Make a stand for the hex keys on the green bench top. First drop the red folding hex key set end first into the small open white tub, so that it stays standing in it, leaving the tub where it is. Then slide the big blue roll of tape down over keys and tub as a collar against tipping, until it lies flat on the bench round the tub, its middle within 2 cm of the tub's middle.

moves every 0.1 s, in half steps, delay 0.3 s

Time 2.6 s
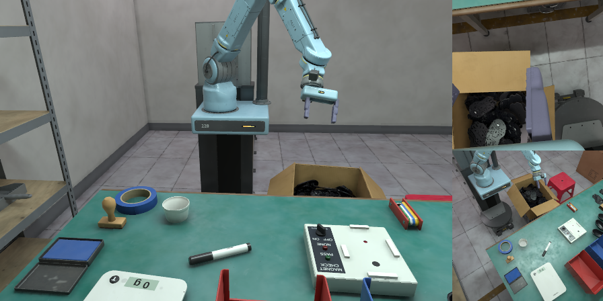C522 R567570480482577439402483508072e538469544

R557540416479498494500
R557538416481498493500
R557540416481498493500
R556540418479498494500
R556538418480498496500
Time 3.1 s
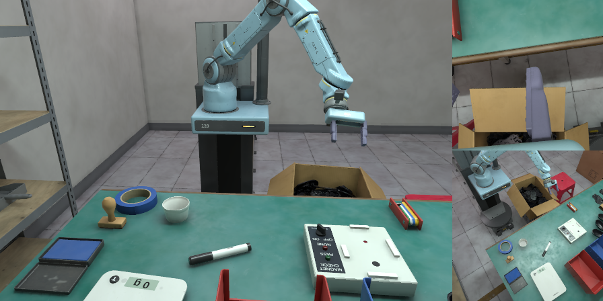C522 R583580459486566426401490509072e552489534

R556538418480500496500
R551534424482500494500
R548532433482498494500
R540524445486498496500
R532520457490498498500
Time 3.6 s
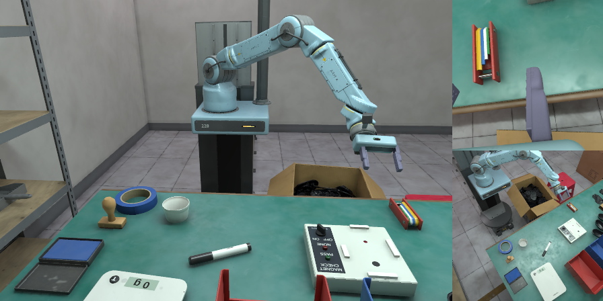C522 R598591437489553416401496511072e561516526

R519510473
R510508484
R505502490
hold
hold
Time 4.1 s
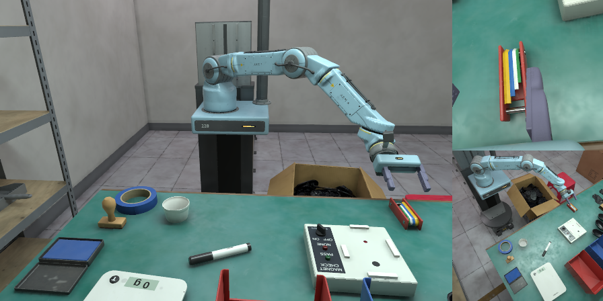C522 R606597425491545411400500510072e563533522

hold
R499510498503500500480
R500522497507500499500
R500538494511500498500
R502548493511500498500
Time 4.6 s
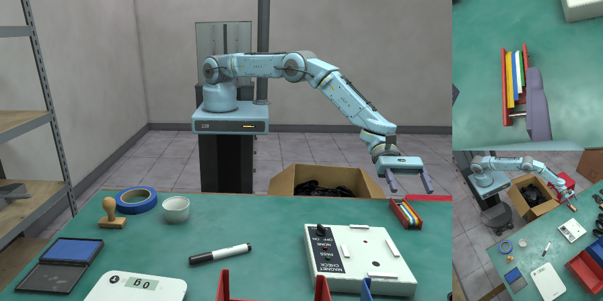C522 R607598425491546412400500510068e562535522

R500550494507500499500
R500540494504500499500
R502526496
R502516496500500500460
R504508499500500500460
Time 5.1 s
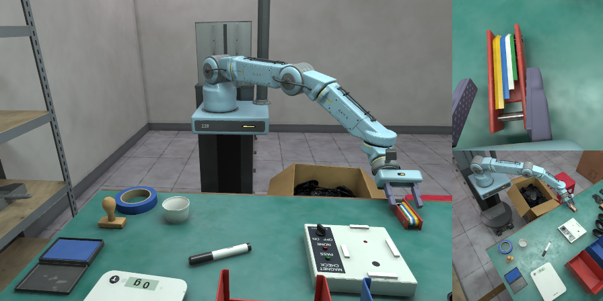C522 R607609423492553416400500510052e560546519

R504504499500500500460
R503500500500500500460
hold
hold
hold
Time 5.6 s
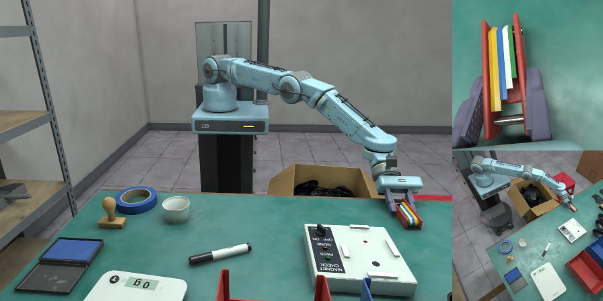C522 R607611422492553416401500510035e560551520

hold
R500490500
R500480500
R502462499499500496500
R500448500499502490500
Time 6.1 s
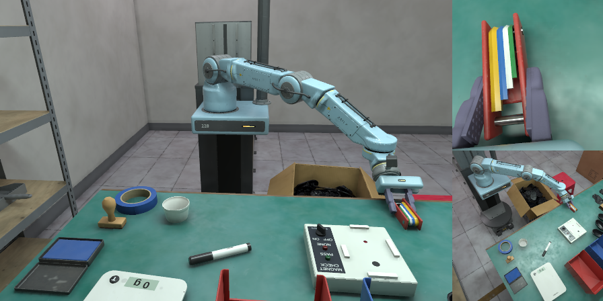C522 R607611423491554416401500510035e560550520

R497432500499506480500
R491426502499508472500e483408493
R483430502501510465500e471406491
R472438501503510463500
R457452502503510463500
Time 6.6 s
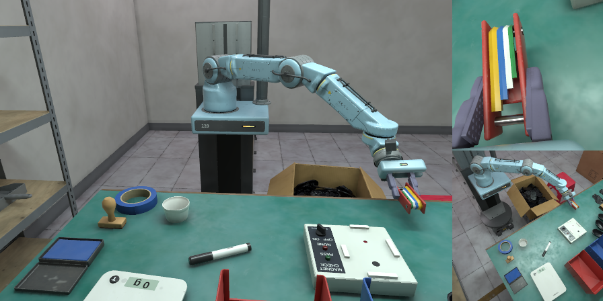C522 R607596423496554416402513513035e559533519

R447460503503510463500
R434470504506512464500
R426482503508512464500
R420492503510512465500
R419498504510512465500
